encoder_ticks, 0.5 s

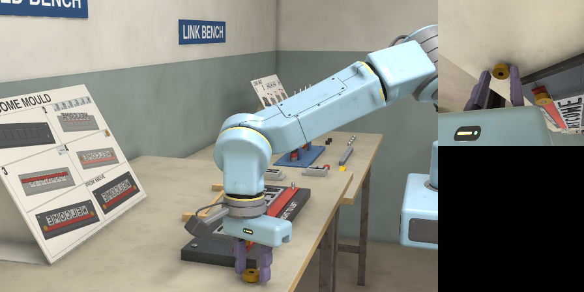R joints -81 70 -52 71 34 76 114, 405 540 21, 0 0 -100, 94 -34 0, 36. Torso joints 524. Camera 148 1358 383, 34 -92 -19, -94 -34 0
1121,2842,1459,2854,2433,2909,3349,36,524

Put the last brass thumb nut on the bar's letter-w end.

1121,2841,1459,2854,2433,2909,3349,15,524
